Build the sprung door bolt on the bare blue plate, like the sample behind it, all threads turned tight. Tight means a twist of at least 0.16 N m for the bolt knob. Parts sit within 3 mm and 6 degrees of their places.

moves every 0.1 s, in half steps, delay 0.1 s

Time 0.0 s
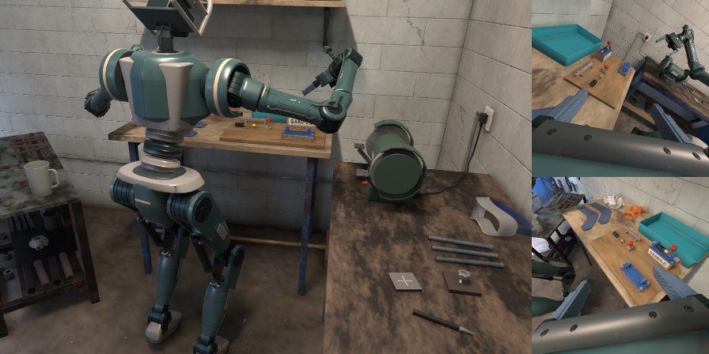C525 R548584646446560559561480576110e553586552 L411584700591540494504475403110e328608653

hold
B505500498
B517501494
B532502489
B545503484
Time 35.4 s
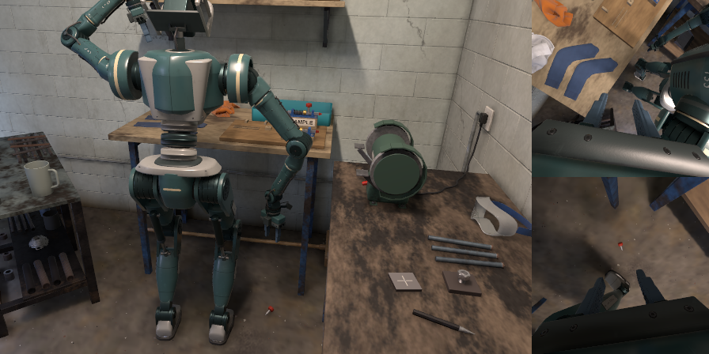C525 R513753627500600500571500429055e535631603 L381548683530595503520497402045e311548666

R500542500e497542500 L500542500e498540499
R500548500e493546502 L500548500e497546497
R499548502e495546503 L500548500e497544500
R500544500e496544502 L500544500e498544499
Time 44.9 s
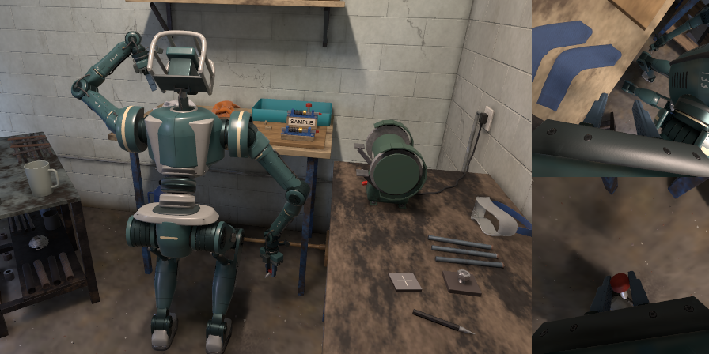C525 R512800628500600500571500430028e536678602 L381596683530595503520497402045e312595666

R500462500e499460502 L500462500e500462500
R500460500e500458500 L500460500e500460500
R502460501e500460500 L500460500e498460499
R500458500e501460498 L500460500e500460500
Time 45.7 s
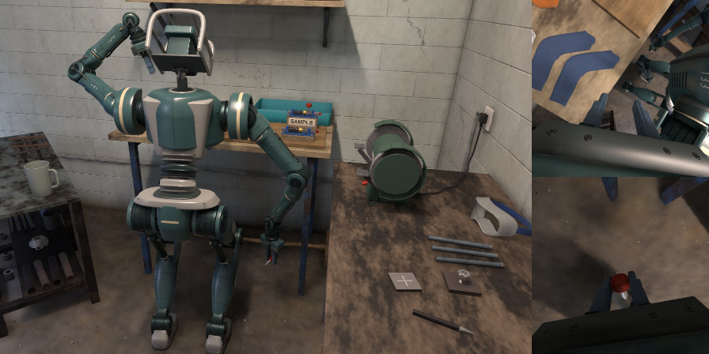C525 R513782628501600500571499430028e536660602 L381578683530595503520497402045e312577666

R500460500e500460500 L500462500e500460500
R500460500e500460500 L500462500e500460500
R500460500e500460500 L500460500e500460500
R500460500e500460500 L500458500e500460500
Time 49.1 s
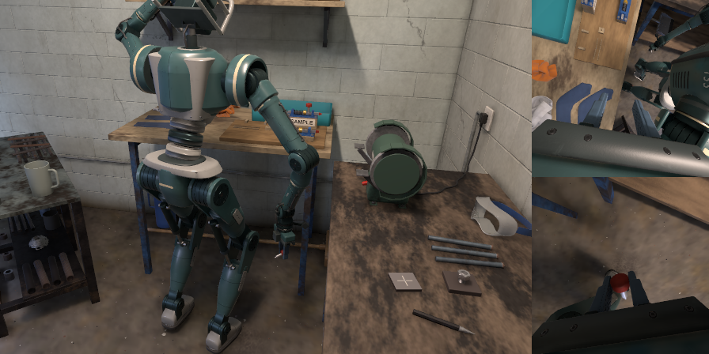C525 R524748590500600500538500408028e535625559 L424544692528596491481497402045e351542703

hold
hold
hold
hold
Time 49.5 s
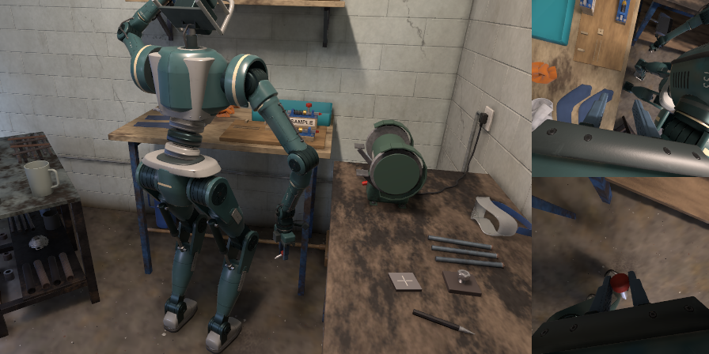C525 R524748589500600500538499407028e534625558 L425544692528595491480497402045e353542704

R499492504500492500500 L506504500
R499482510500484500500 L511510499500500497500
R500466518500470500500 L521520497500500494500
R499454523500458500500 L530530497500500494500
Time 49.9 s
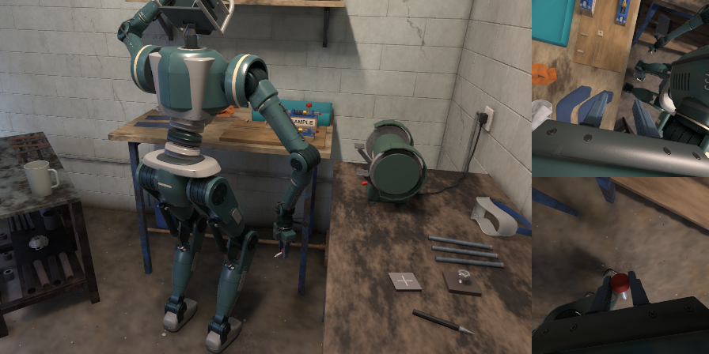C525 R523744592501600500549500413028e537623558 L427546692530595491480497402045e353543704

R498446527500450500500 L542540497498498493500
R499444531499448502500 L551546496498498490500
R499442531499446502500 L554548496499500489500
R501442530500446500500 L554550496499500489500
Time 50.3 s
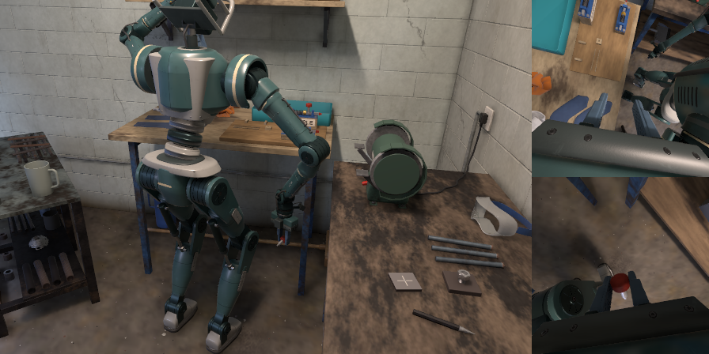C525 R523733597500600500575499434028e543618558 L436554691536593490481497402045e355546706

R502442531502446501500e535464515 L555552495498498487500
R504440532502446501500e534462516 L555552495498498487500
R505432536506448502500 L555550495501498487500
R506422542510450506500 L555550495499498489500
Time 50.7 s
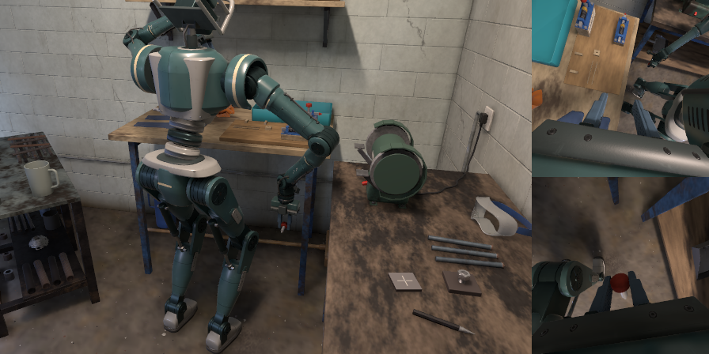C525 R524720604500600501596501470028e551610561 L448566690544589489481498402045e357550708

R509412548516452509500 L554550496498500487500
R511404555521452513500 L554550496498500487500
R514400554522452514500 L552550495499498489500e522516511
R515400553522452514500 L555550495499498489500
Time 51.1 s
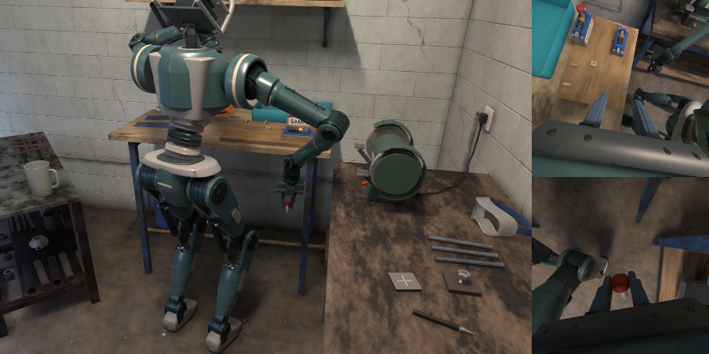C525 R526700615490599512599509507028e558596560 L460577688552585488481498402045e362555711

R516400551522452514500 L555550495499500489500
R516400551522452514500 L554550496499498489500
R518400550522452514500 L554552496498498487500
R518400550521452513500 L554552496499498486500
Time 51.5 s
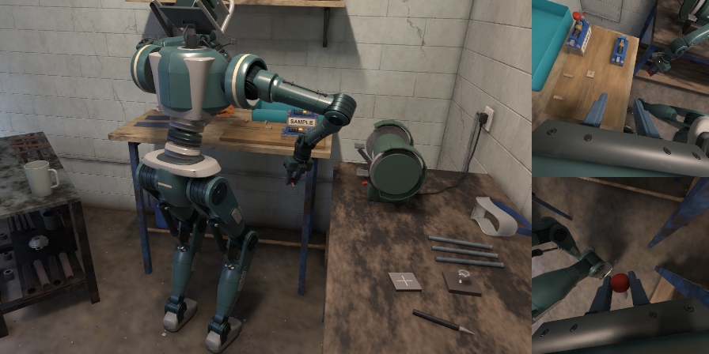C525 R530677626473594522589515544028e561582556 L472588687559580488482499402045e368560714

R517402547521452513500 L554550496501498487500
R517400547522452514500 L554550496499500489500
R515398547522452514500 L554550496499500489500
R516398548522452514500 L554550496499498489500e534530506
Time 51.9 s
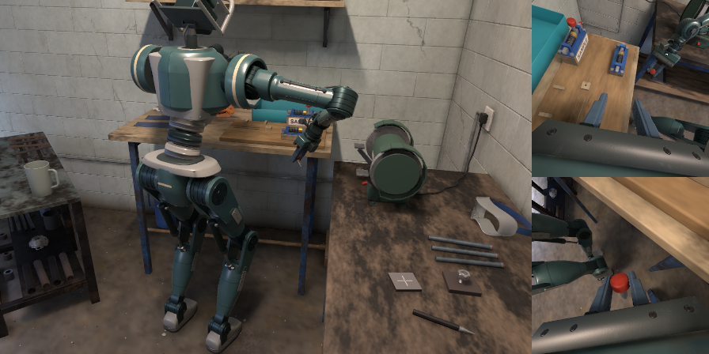C525 R535652638454586524562512577028e562575556 L486601686567573488482499402045e378569717

R518402550522452514500 L554550496499498489500
R519404554522456514500 L554552496499498489500
R518416558521462518500 L554552496499498489500
R516428561519470524500 L552550498498498487500
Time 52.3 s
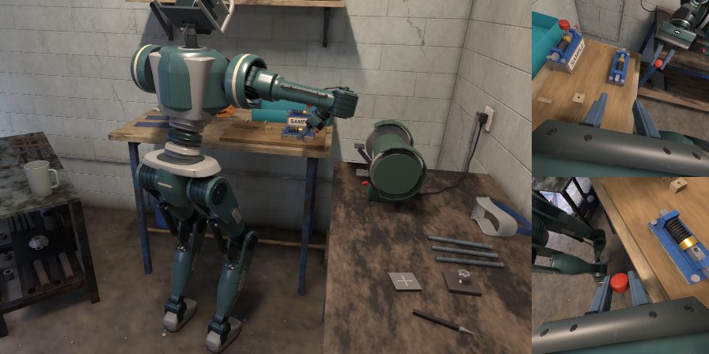C525 R539634648440577520536504593028e564578562 L497611685572568488484500401045e384575717

R515440566518486537500e509526566 L551550496499498489500
R513452567517500547500e503530558 L549548495499498489500
R516460573515508550500e497538564 L544540496498500490500
R517470575513508549500 L534532498498500493500
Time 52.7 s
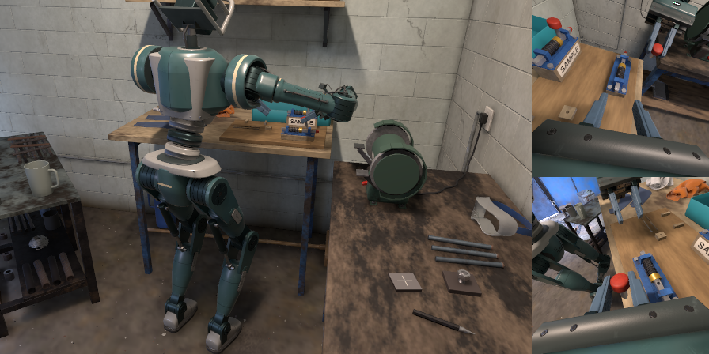C525 R542621663418552524528499596028e565585576 L508622683578561488484500401045e392586716

R516488570511506536500 L521522500
R514508560507504525500 L513514501500500497500
R510518543 L506506500
R506522529
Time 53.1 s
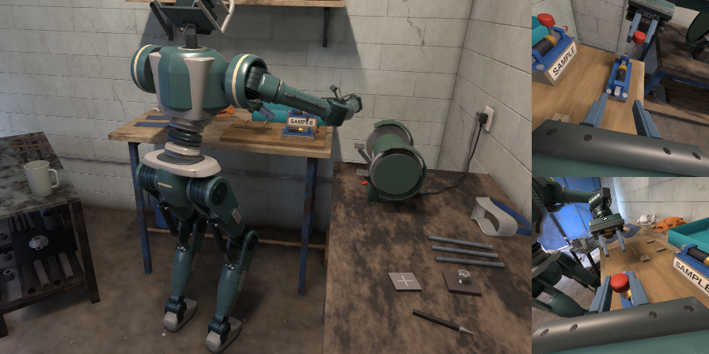C525 R546620678409528530531500595028e562594595 L512626683580559487484500401045e396591714

R503514515 L500498500
hold
hold
hold
R498502499
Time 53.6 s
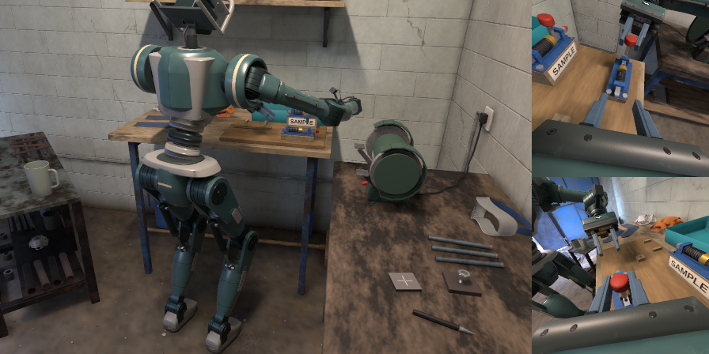C525 R546622680409529530532500595028e562595597 L512626683580559487484500401045e396591714

R497506500
R494508500
R492510501
R493510502
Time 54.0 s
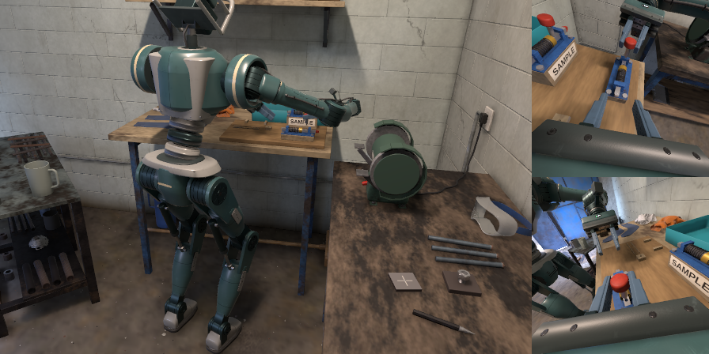C525 R545624680409529530532500595028e562596597 L512626683580559487484500401045e396590714

R493508502
R493508502
R496510499
R498510499
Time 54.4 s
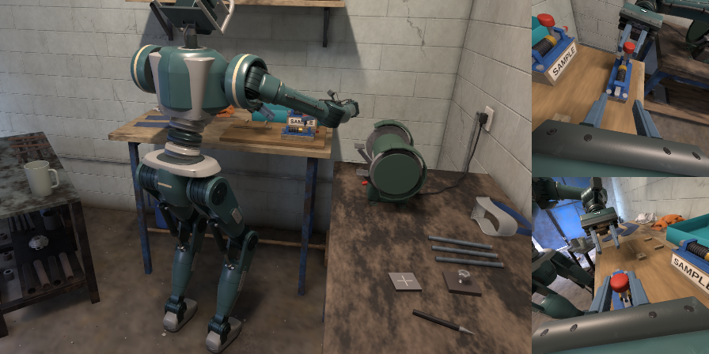C525 R543625681409529530532500595028e561596597 L512626683580559487484500401045e396590714

R500510500
R500510500
R500510500
R500510500
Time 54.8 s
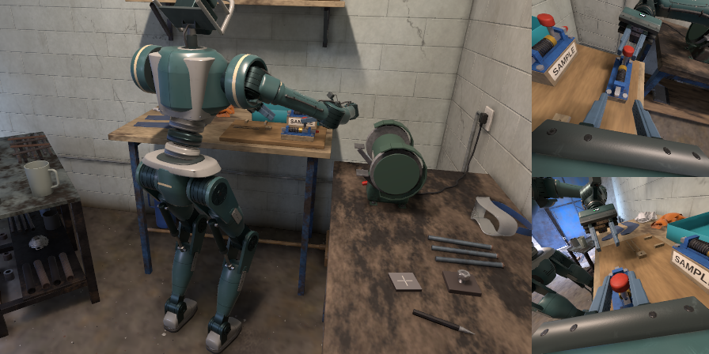C525 R543628680409529530532500595028e561597597 L512626683580559487484500401045e396590714

R500512500
R500512500
R500494500
hold
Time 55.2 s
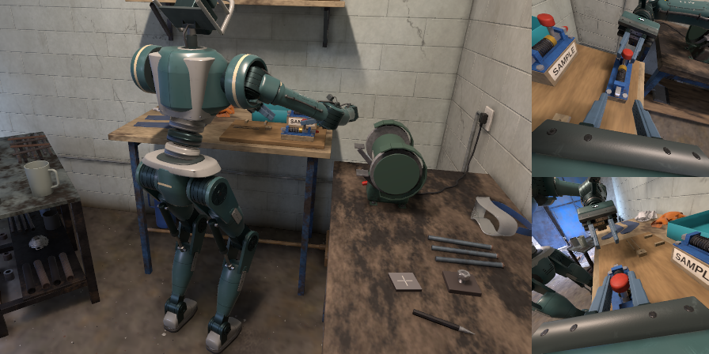C525 R543630680409529530532500595028e560598598 L512626683580559487484500401045e396590714

R500492500502500501500
hold
hold
hold
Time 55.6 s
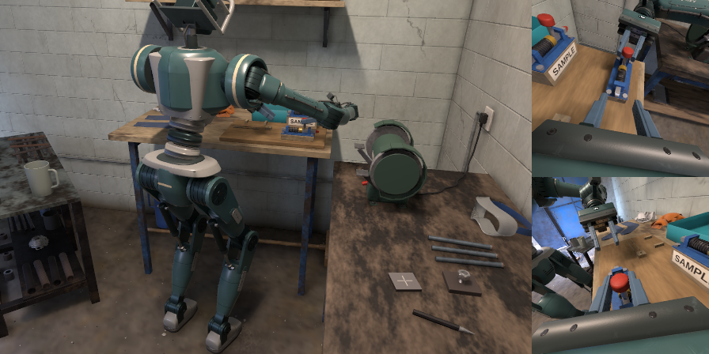C525 R543628680409529530532500595028e561598597 L512626683580559487484500401045e396590714

R502504501
R500504500
R500504500
R500506500
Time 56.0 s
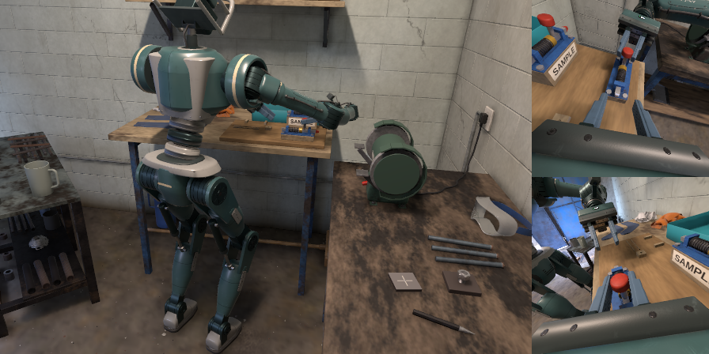C525 R543629681409529530532500595028e560598598 L512626683580559487484500401045e396590714

R500506500
R500504500
R500504500
R500506500
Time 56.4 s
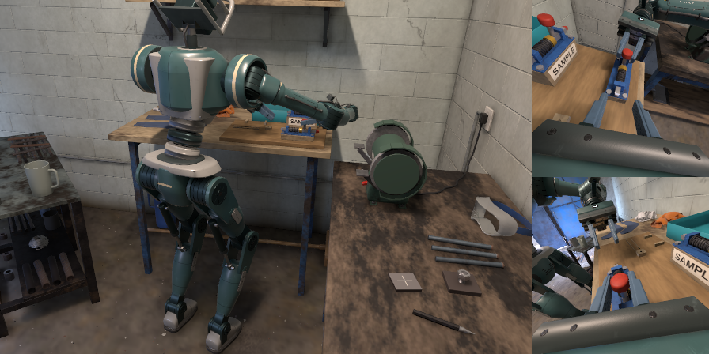C525 R543630681409529530532500595028e560598598 L512626683580559487484500401045e396590714

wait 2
R500504500
hold
R502504501
hold
R501504498
R500504497
hold
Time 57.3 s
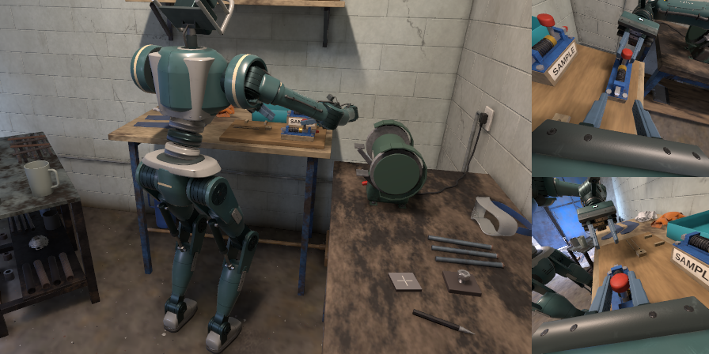C525 R543630681409529530532500595028e560598598 L512626683580559487484500401045e396590714

R498504499
R497506500
hold
R499504502
R497504503
R499506504
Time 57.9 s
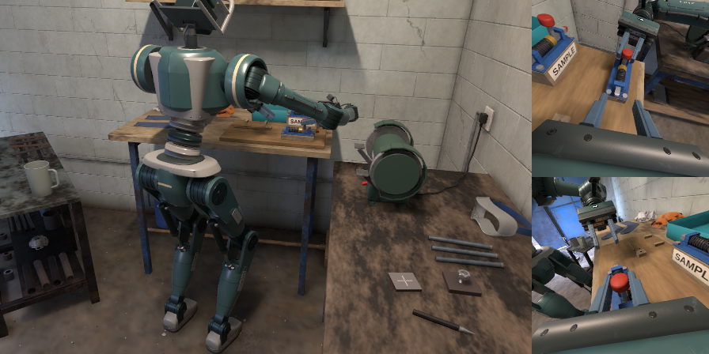C525 R543630681409529530532500595028e560598598 L512626683580559487484500401045e396590714

R500504503
R502504501
R503504503
R504504501
R506504500
hold
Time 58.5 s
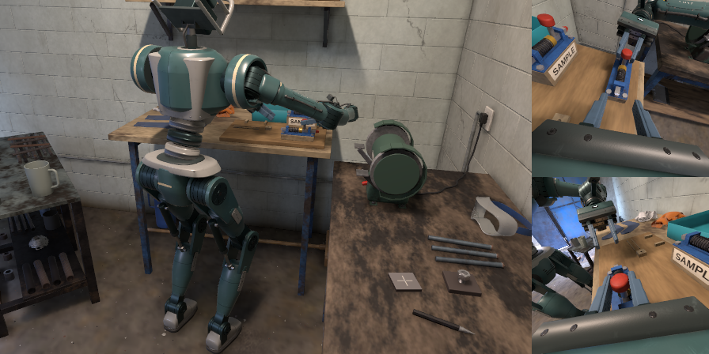C525 R543630681409528530531500595028e560598599 L512626683580559487484500401045e396590714

R505504497
R504504495
hold
R500504494
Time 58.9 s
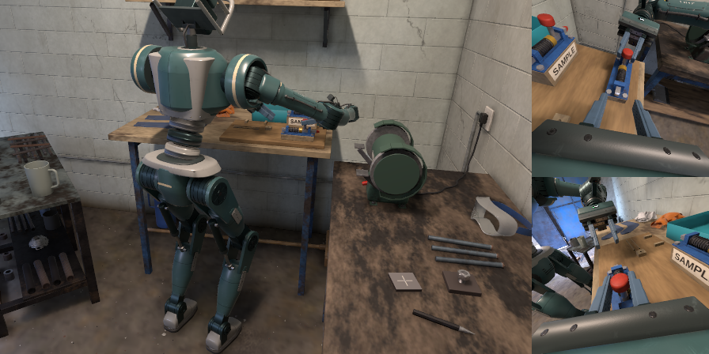C525 R544630680409528531532499595028e560598598 L512626683580559487484500401045e396590714

R497506495
R494506498
R493506496
R490506496
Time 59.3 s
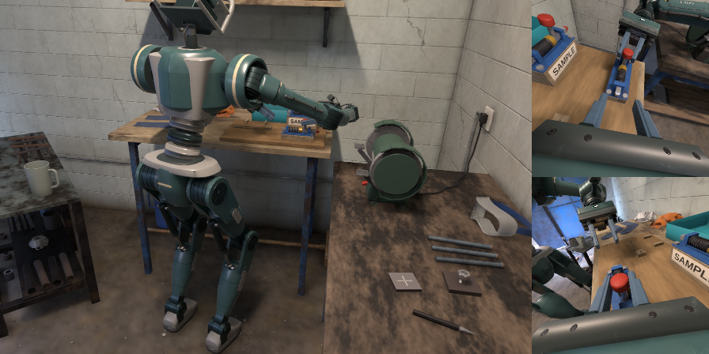C525 R544630680409528531532499595028e560598597 L512626683580559487484500401045e396590714

R491506498
R490506499
R493506499
R497506500
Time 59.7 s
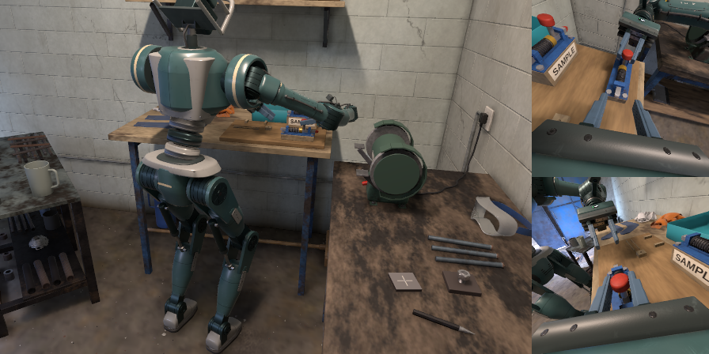C525 R542630680409528531532499595028e560599597 L512626683580559487484500401045e396590714

R499506502
R500506503
R502506504
R505506507
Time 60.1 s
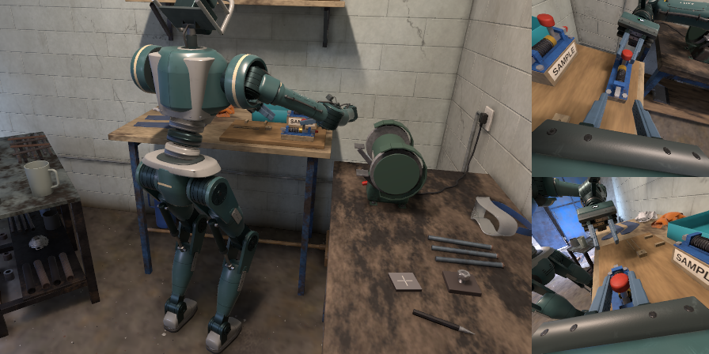C525 R543630681409528530532500595028e560599598 L512626683580559487484500401045e396590714

R506506505
R509504505
hold
R506504502
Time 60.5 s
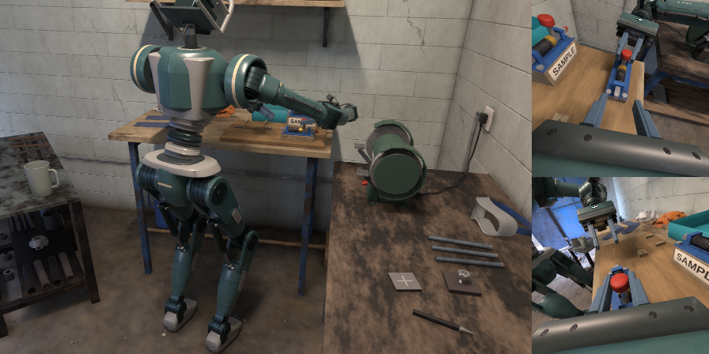C525 R543630681409528529531501595028e560599599 L512626683580559487484500401045e396590714

R503504500501500498500
R501504498501498498500
R500504497501498498500
R500504497501498498500
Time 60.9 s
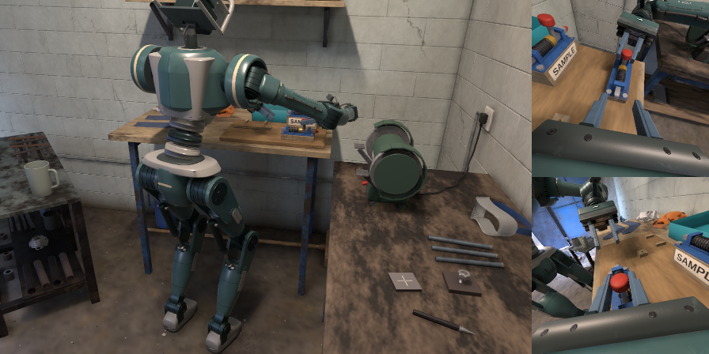C525 R543630681408528529530500595028e560599599 L512626683580559487484500401045e396590714

R500504497
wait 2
R500506497
R503506497
hold
R505506497
R507506495
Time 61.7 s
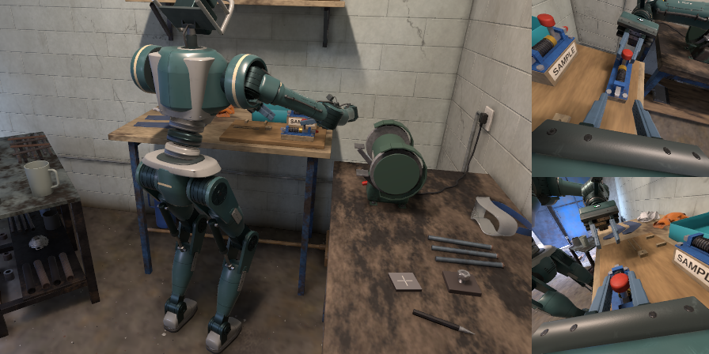C525 R543630680408528528529499596028e560599599 L512626683580559487484500401045e396590714

R505506494
hold
hold
R504504493
R504506490
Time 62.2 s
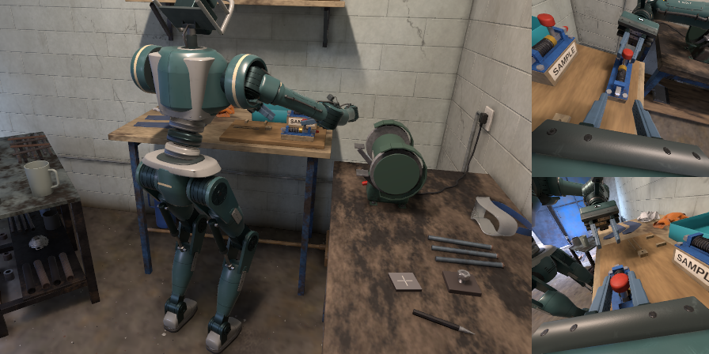C525 R543630680408528528529499596028e560599599 L512626683580559487484500401045e396590714

hold
R502506491497500500500
R502506494497500500500
R501508496500500500500
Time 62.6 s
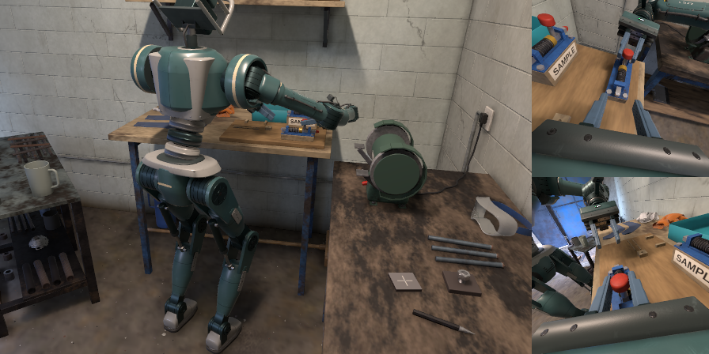C525 R543630680409528529530498595028e560599598 L512626683580559487484500401045e396590714

R501506498
R500504500499502502500
R502500501
hold
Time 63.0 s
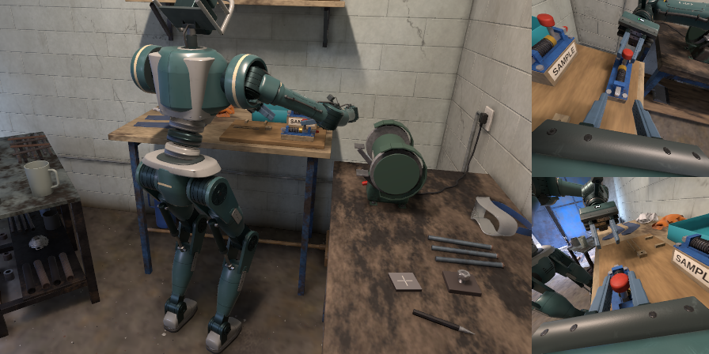C525 R543629680409527530531498595028e560599598 L512626683580559487484500401045e396590714

R499502502
R499502502
hold
R500504500
R498504499
R496504499
hold
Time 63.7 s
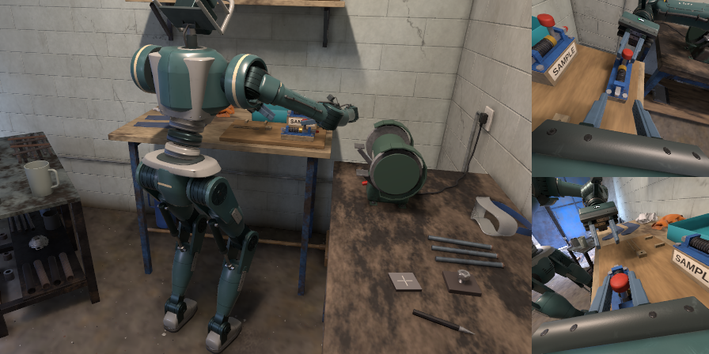C525 R543629680409527530531498595028e560599598 L512626683580559487484500401045e396590714

R495506496
R495504496
R494504498498500499500
R493506499
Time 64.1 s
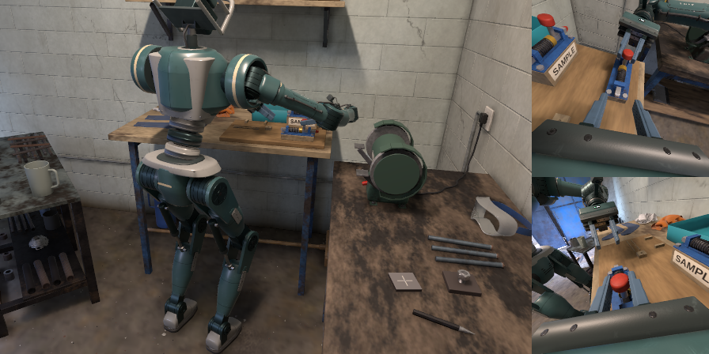C525 R543629680409527531531498595028e560599597 L512626683580559487484500401045e396590714

R493506496
R493506496
R493506499
R492506501
